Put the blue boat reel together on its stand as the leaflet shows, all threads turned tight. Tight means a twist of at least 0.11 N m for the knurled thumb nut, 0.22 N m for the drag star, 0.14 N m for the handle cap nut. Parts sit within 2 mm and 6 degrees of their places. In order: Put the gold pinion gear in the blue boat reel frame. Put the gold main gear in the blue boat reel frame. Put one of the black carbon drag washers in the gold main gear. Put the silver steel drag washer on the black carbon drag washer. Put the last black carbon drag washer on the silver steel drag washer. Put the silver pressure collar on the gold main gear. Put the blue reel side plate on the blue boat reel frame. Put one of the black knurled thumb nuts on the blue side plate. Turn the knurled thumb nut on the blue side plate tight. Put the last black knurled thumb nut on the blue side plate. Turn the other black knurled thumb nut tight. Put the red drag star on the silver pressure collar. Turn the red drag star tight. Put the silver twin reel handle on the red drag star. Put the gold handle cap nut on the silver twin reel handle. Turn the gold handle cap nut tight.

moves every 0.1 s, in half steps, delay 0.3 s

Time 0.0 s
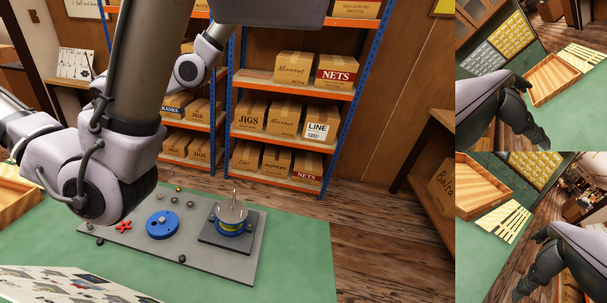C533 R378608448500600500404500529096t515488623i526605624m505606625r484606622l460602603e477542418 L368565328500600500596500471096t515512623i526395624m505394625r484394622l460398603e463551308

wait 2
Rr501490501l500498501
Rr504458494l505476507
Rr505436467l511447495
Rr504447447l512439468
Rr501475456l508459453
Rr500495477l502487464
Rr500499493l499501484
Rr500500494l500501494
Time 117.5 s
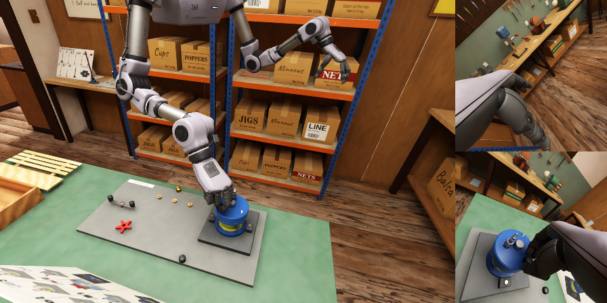C533 R498621368503600496569495427016t515531624i522562625m505562625r489540566l473537559e422564443 L618565508500600500417500556096t515512623i526395624m505394625r484394622l460398603e538560554

R500502500500520500500t501514497i500497498m500497497r500500497l500500498
R500502500500546500500t501514496i500497498
R502502500500572500500t501514496i500494498m500495498r500500497l500500497
R502500498500592500500t502514496i499492498m500494498r500500497
R502500498500602502500t502516495i499492497m500493497l500500498
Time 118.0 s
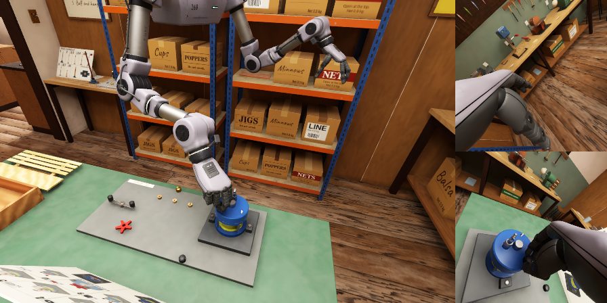C533 R498621368503600496561496421013t515532624i522560625m505559625r489540564l473537558e422564443 L618565508500600500417500556096t515512623i526395624m505394625r484394622l460398603e538560554

R500500498500608502500r500500497l500500498
R500500498498608502500r500501497l500500498
R500500498498606502500l500500498
R500500498500606502500t503517495r500501497l500501498
R500500498500608502500
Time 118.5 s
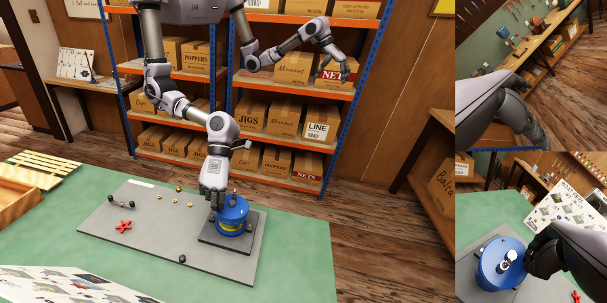C533 R498621368500600497476497403011t514533624i522559624m505559624r489540560l473537555e442567450 L618565508500600500417500556096t515512623i526395624m505394625r484394622l460398603e538560554

R500500498500608502500
R498500498502604502500t503514496i499494498m500494498r500501499l500501499
R498498500502594502500t501506498i500497499m500497499
R498498500502572502500t500499500i500500499m500499500r500500501l500499500
R498498500502522500500i500501500m500500499l500499501
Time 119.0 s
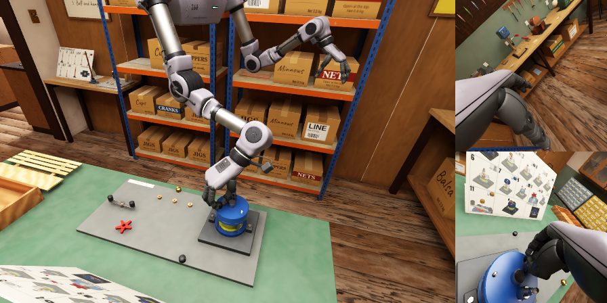C533 R498621367497600498406496467011t514533624i522559624m505559624r488541557l473538553e468559438 L618565508500600500417500556096t515512623i526395624m505394625r484394622l460398603e538560554

R500496500500470500500t500499500m500501500
R502496504500430500500i500501500m500501499
R502496502500406500500t500498500i500502500m500502500
R500498500500396500500i500502500m500503500
R498498502500394500500l500500501
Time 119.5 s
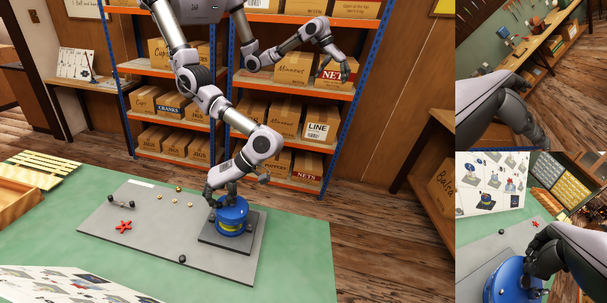C533 R498621367496600499401496487015t514531624i522561625m505561625r488542557l473538553e476553429 L618565508500600500417500556096t515512623i526395624m505394625r484394622l460398603e538560554

R498498502498392500500t501498500r500499504l500500503
R498500500498396500500t501499500i500502501m500501500r500499505l500499505
R498500500500396500500m500501500r500499506
R500500500500396498500r500499505l500500503
R498502500500394498500
